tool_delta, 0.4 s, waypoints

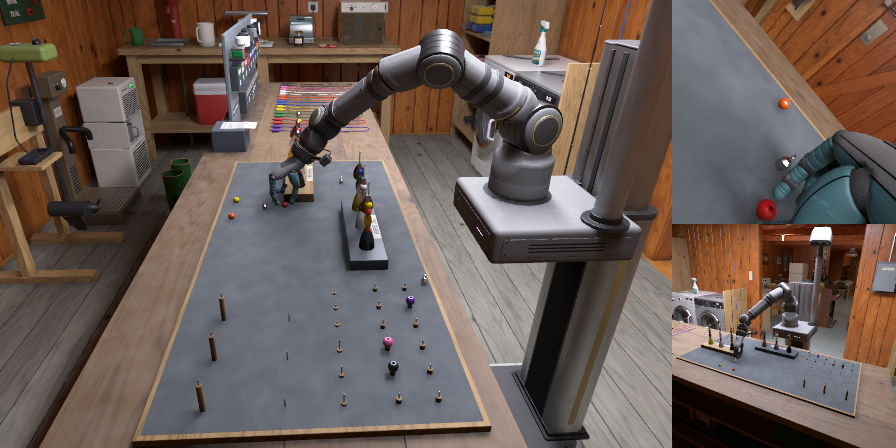R -126 506 1087, 0 100 0, -99 0 -15, 12, tips 13 22 105, 13 57 106, 5 37 63. Base. Camera 535, 0 46 89, 100 0 0

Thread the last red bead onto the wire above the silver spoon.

R501500504500500500488t500509500i501490500m500500500 B500500500
